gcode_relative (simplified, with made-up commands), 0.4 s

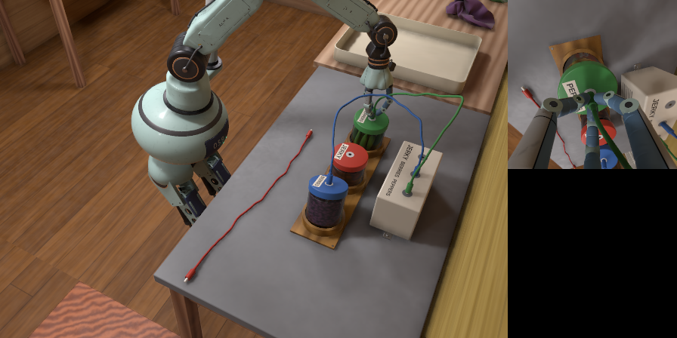R 529 166 157, 14 -14 -98, 74 -64 19, 9, tips 0 -13 146, 10 5 146, -11 7 146. Base. Camera 775 -1044 1106, -34 61 -71, 88 48 0

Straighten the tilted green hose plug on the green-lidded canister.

G91 G1 X-2.4 Y3.0 Z-8.0 A-0.7 B-0.8 C0.1 S27.6
